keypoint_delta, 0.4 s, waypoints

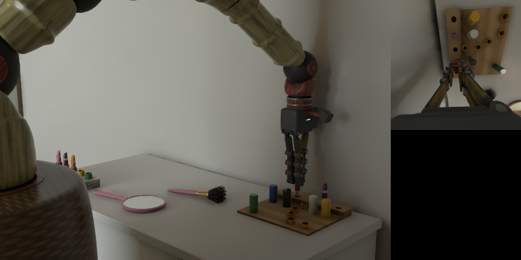R 257 405 1331, 1 100 0, -72 1 -69, 10. Base. Camera 477, 0 21 98, 100 1 0

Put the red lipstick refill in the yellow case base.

R453458514497500498504500504 B500500500
